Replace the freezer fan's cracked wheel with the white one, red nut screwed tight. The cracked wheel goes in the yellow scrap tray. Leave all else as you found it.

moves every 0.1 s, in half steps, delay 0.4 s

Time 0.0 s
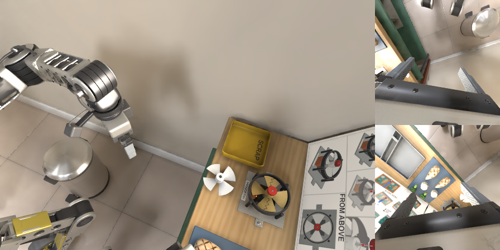C557 R505614249500600500442500581110e477592191 L458631330500600500442500581110e401601367

hold
B505500500
B517500500
B534500500
B547500499
B553500499
B550500500
B542500500
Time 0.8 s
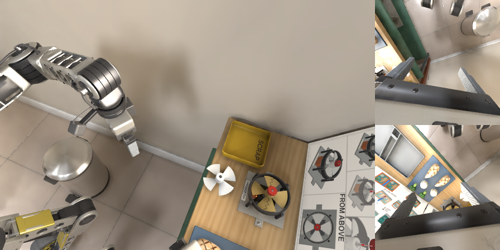C557 R510614253500600500442500581110e483592195 L463631334500600500442500582110e406601371

B527500500
B511500501
B501500508
B498500521
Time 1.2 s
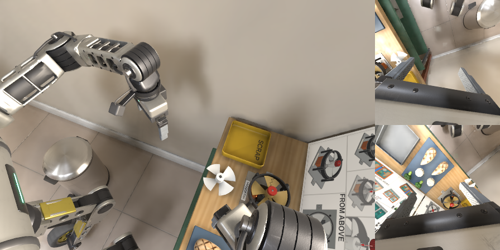C557 R528615266500600500442500581110e500591207 L481631347500600500442500582110e423601383

R500500503 B500500537
L500500503 B502500550
R500500503 L497500503 B503500561
B502500568
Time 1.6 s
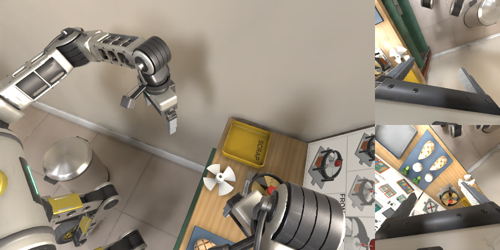C557 R530614270500600500440500580110e504591212 L481631350500600500440500580110e423601385

R499500501 B502500573
L500500500 B503500575
B503500574
B503500568
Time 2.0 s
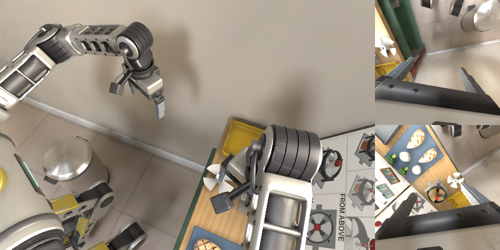C557 R530614298500600500425500566110e514591232 L465631366500600500425500567110e405601389

B502500560
B501500550
B501500538
R501500499 L501500499 B501500524
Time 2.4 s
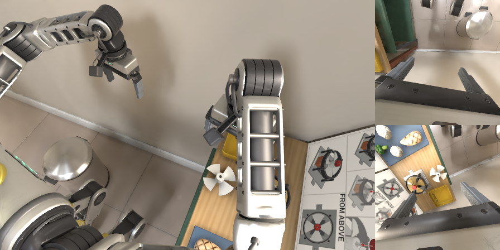C557 R525614324500600500414500551110e523591259 L449631378500600500414500551110e382601389

hold
R503500497 L504500498
hold
L500500500
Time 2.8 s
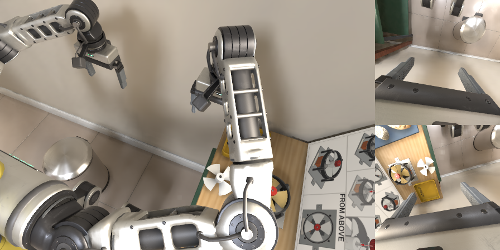C557 R519614339500600500408500540110e525591274 L437631384500600500409500540110e369601387

hold
hold
hold
R508510494500532500460e499496486
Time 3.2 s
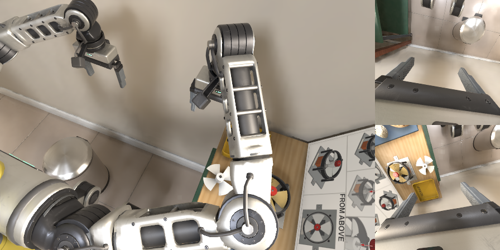C557 R519614339500600500409500541110e525592274 L437631384500600500409500541110e370601386

R516522488500566500460e500498476
R522530482500592500460e503508473
R525534482500606500469e506516473
R526536480500612500500e506520473
R526536480500612500500e504520474
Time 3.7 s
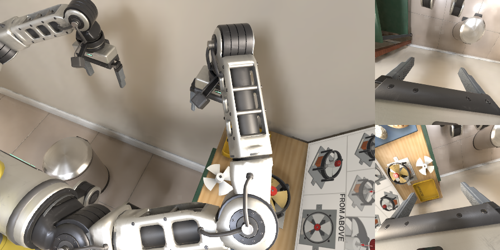C557 R521616338500600500416500554093e525591272 L437631384500600500409500541110e370601386

R526536480500614500500e504520474
R527534482500614500500e503518473
R526536480500614500500
R526536480500612500500
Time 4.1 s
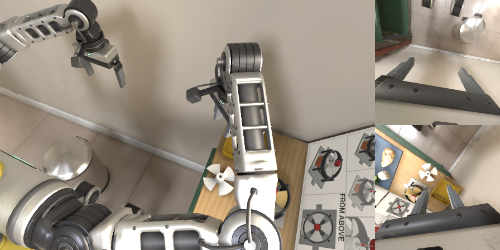C557 R526623334500600500477500597046e526595266 L437631384500600500409500541110e369601386

R527536479500612500500
R527536479500614500500
R526536480500614500500
R526534480500614500500
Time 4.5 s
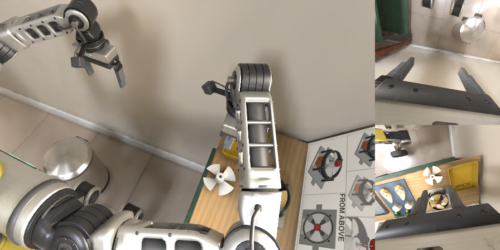C557 R531631330500600500557500582046e526599261 L437631384500600500409500541110e370601386

R526532480500614500500e497512479
R529532480499614499500
R530526479500612500500
R530524476500612500500
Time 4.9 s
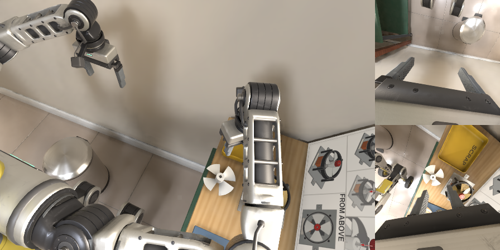C557 R537638325500600500599500513046e527604256 L437631384500600500409500541110e369601386

R530520476500614500500
R533514476499614499500
R536510475499614499500
R535506473500612500500
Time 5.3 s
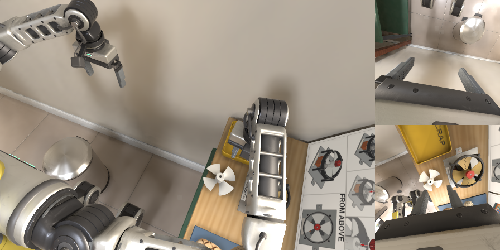C557 R543645321499600500577501436046e526607252 L437631384500600500409500541110e370601386

R537502471500612500500
R537502471500612500500
R534504474499614499500
R531508477499614499500
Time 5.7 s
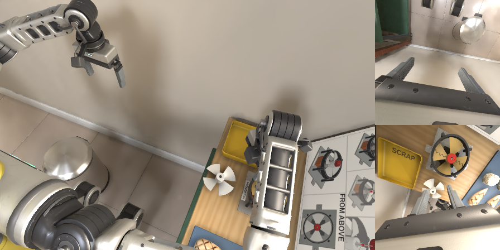C557 R550648316500600500503500400046e526610249 L437631384500600500409500541110e370601386

R523516483500612500500
R518524486500610500500
R511528491500600500500
R505526497500582500500
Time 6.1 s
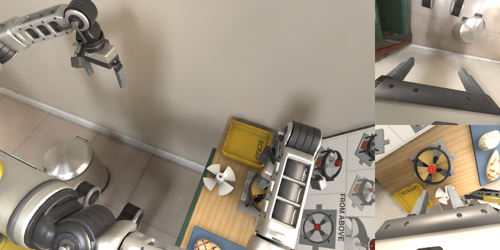C557 R558648310500600500428500430046e525612248 L437631384500600500409500541110e370601386

R501516499500548500500
R500506500
R500500500500502500500
hold
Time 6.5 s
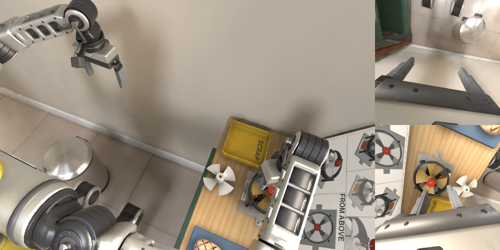C557 R561653307500600500400500499046e525613246 L437631384500600500409500541110e370601386

R501502501500502500500
R508512500500508500500
R517526499500514500500
R523542499500518500500
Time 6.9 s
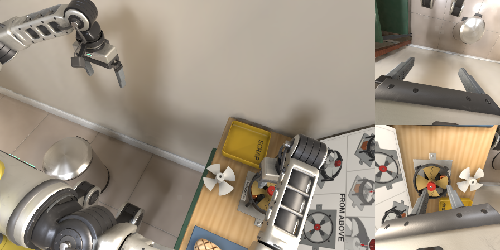C557 R561655307500600500401500513046e525613246 L437631384500600500409500541110e370601386

R521550500500520500500
R513540498
R504524498
R501510499501502499500
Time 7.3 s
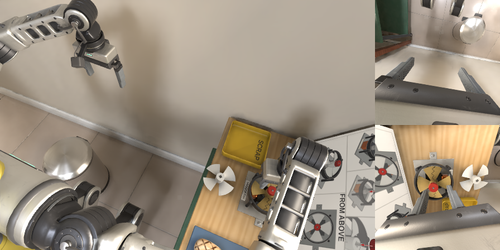C557 R564660307500600500402500522046e525613247 L437631384500600500409500541110e370601386

hold
R500500500500500500500
R500500500500498500460
R500500500500500500460
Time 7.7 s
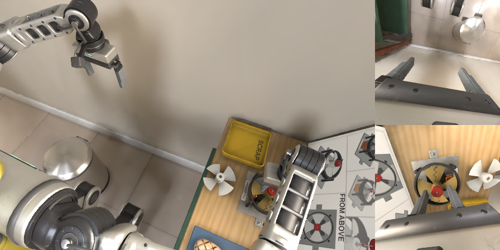C557 R566666307500600500404500528046e525614247 L437631384500600500409500541110e370601386

R500500500500500500460
R499500501500500500490
R499500501500500500490
R500500500500500500490
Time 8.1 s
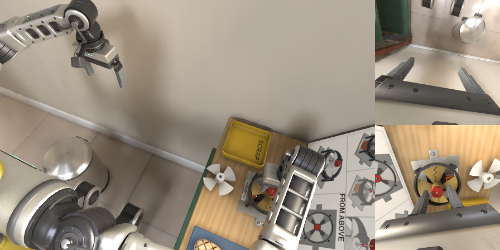C557 R566666307500600500404500527027e525614247 L437631384500600500409500541110e370601386

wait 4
R499500501500454500500
R499500501500408500500
R499500501500388500500
R500500500500386500500
R500500500500384500500
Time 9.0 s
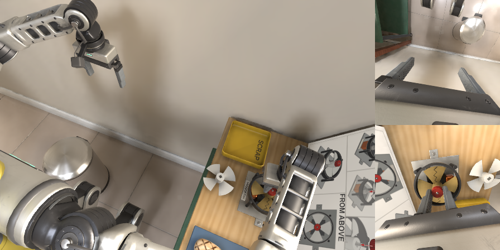C557 R566666307500600500401500516027e525614247 L437631384500600500409500541110e370601386

R500500500500386500500
R499500501500386500500
R499500501500386500500
R499500501500386500500
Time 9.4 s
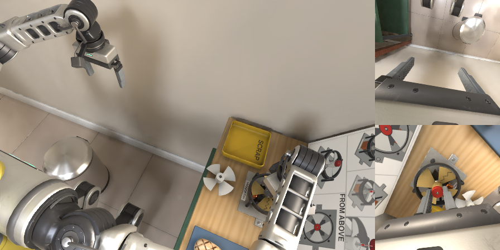C557 R566666307500600500422500438027e525614247 L437631384500600500409500541110e370601386

R500500500500386500500
R500500500500386500500
R500500500500386500500
R499500501500386500500
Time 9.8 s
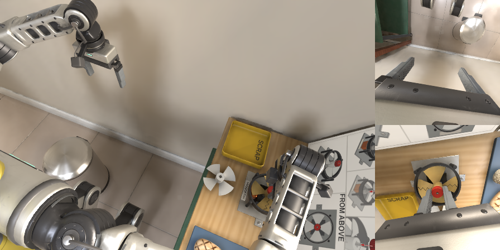C557 R566666307500600500493500400027e525614247 L437631384500600500409500541110e370601386

R499500501500386500500
R499500501500386500500
R499500501500388500500
R499500501500388500500
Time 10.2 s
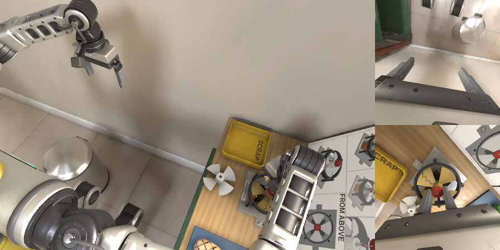C557 R566666307500600500569500428027e525614247 L437631384500600500409500541110e370601386

R499500501500386500500
R499500501500386500500
R499500501500386500500
R499500501500386500500
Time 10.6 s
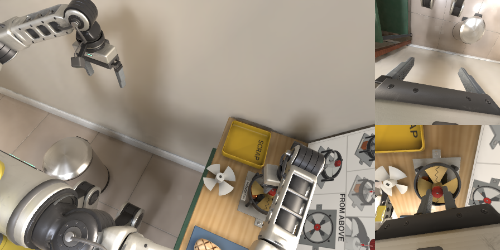C557 R566666307500600500600500502027e525614247 L437631384500600500409500541110e370601386

R499500501500386500500
R499500501500386500500
R499500501500386500500e500496503
R499500501500386500500
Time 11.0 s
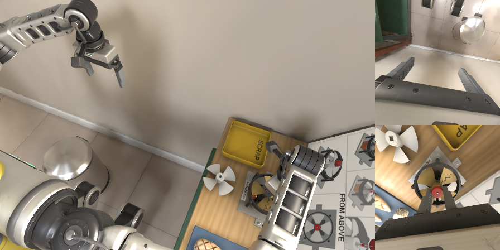C557 R566666307500600500558500582027e525615247 L437631384500600500409500541110e370601386

R499500501500386500500
R499500501500386500500
R499500501500392500510
R499500501500430500500
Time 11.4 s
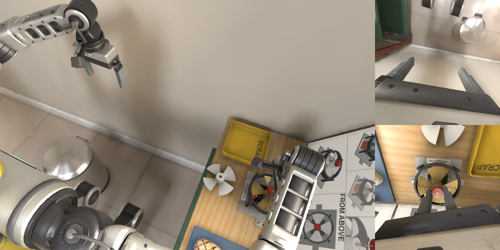C557 R566666307500600500489500599027e525614247 L437631384500600500409500541110e369601386

R499500501500480500500
R499500501500542500500
R499500501500590500500
R500500500500610500500
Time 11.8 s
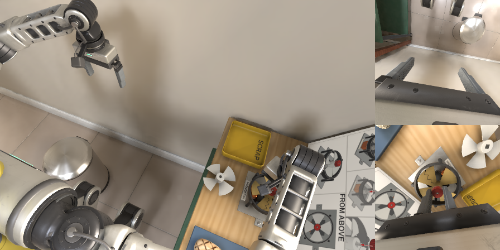C557 R566666307500600500427500568027e525614247 L437631384500600500409500541110e369601386

R501500499500614500500
R501500499500614500500
R500500500500614500500
R500500500500614500500
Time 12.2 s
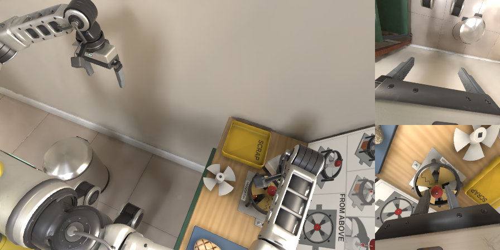C557 R566666307500600500470500595037e525614247 L437631384500600500409500541110e369601386

R500500500500616500500
R500500500500616500500
R500500500500614500500
R500500500500614500500
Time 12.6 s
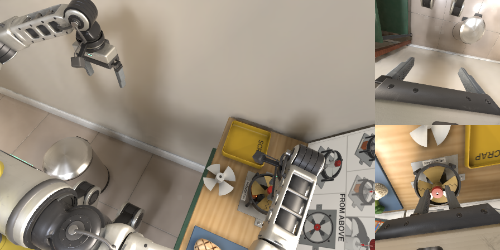C557 R566666307500600500550500586037e525614248 L437631384500600500409500541110e369601386

R500500500500614500500
R500500500500614500500
R500500500500614500500e500500500
R500500500500614500500
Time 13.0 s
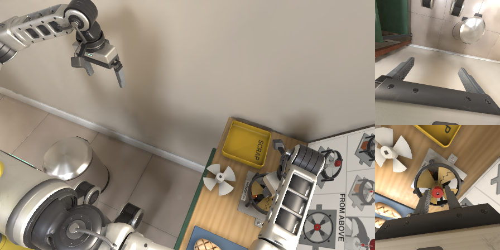C557 R566666307500600500598500520037e525615248 L437631384500600500409500541110e369601386

R500500500500614500500e500500500
R501500499500614500500e500500500
R501500499500614500500e500500500
R500500500499614499500e500500500
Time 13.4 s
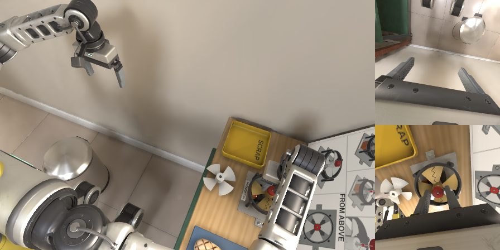C557 R566666307500600500581500441037e525615248 L437631384500600500409500541110e369601386

R500500500499614499500e500500500
R499500501500614500500e500500500
R500500500500614500500e500500500
R500500500500614500500e500500500
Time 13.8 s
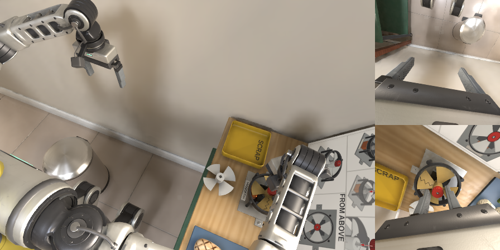C557 R566666307500600500510500400037e525615248 L437631384500600500409500541110e369601386

R500500500500616500500e500500500
R500500500500616500500e500500500
R500500500500614500500e500500500
R500500500500614500500e500500500
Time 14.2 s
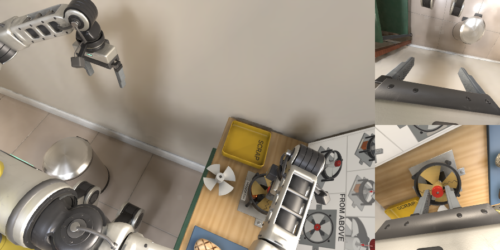C557 R566666307500600500433500426037e525615248 L437631384500600500409500541110e369601386

R500500500500606500500e500500500
R500500500500568500500
hold
R500500500500504500500
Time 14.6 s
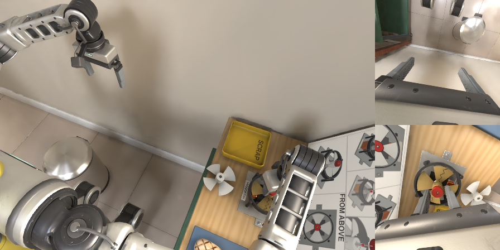C557 R566666307500600500400500501037e525615248 L437631384500600500409500541110e369601386

hold
hold
R500500500500500500463
R499500499500494500500
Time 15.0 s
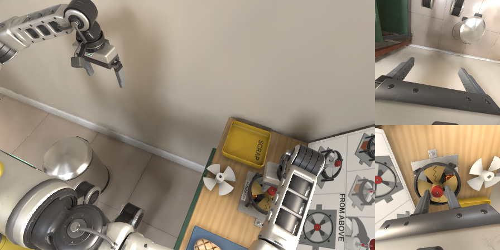C557 R566666307500600500405500531037e525615248 L437631384500600500409500541110e369601386

R499500499500454500500
R500500500500412500500
R501500501500390500500
R500500500500386500500
R500500500500386500500
R500500500500386500500
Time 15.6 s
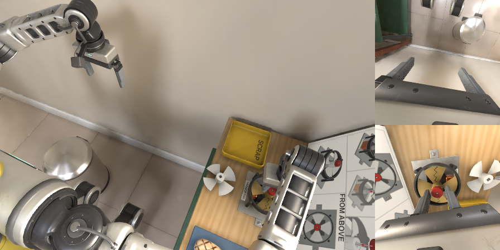C557 R566666307500600500400500509037e525615247 L437631384500600500409500541110e369601386

R500500500500386500500
R500500500500386500500
R500500500500386500500
R500500500500386500500
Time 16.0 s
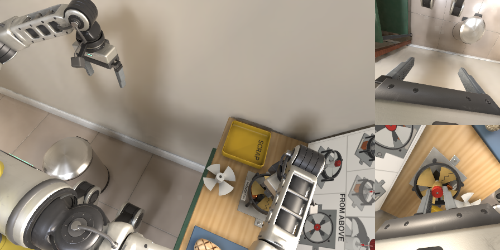C557 R566666307500600500426500433027e525615247 L437631384500600500409500541110e369601386

R500500500500384500500
R500500500500384500500
R500500500500386500500
R500500500500386500500
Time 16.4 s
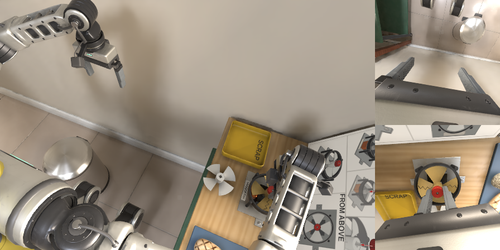C557 R566666307500600500500500400027e525615247 L437631384500600500409500541110e369601386

R500500500500386500500
R500500500500386500500
R500500500500386500500
R500500500500386500500
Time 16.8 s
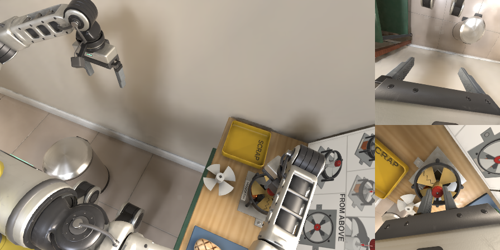C557 R566666307500600500575500433027e525615247 L437631384500600500409500541110e369601386

R499500501500384500500
R499500501500384500500
R499500501500386500500
R500500500500386500500
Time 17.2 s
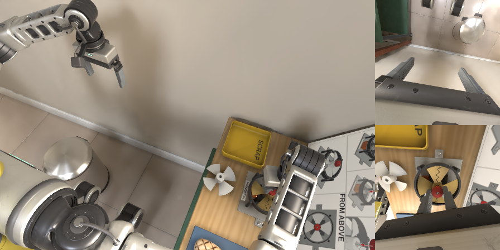C557 R566666307500600500599500511027e525615247 L437631384500600500409500541110e369601386

R500500500500386500500
R500500500500386500500
R499500501500386500500
R499500501500386500500
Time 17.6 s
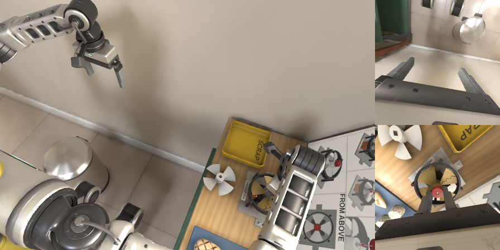C557 R566666307500600500558500581027e525615247 L437631384500600500409500541110e369601386

R500500500500384500500
R500500500500392500511
R500500500500432500500
R500500500500480500500
